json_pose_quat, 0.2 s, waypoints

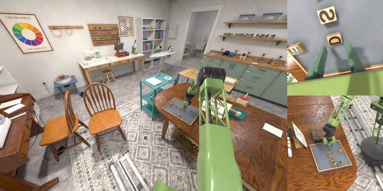R 1007 81 47, 0 -1 -100, 91 -41 0, 43. Base. Camera 21 228 878, 75 31 -59, 38 -93 0
{"arm": {"position": [1.007, 0.081, 0.047], "rotation": [0.002, 0.839, 0.545, -0.002], "gripper": 0.043}, "base": [0.000, 0.000, 0.000]}

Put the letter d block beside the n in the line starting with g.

{"arm": {"position": [1.011, 0.087, 0.041], "rotation": [0.002, 0.838, 0.545, 0.000]}}
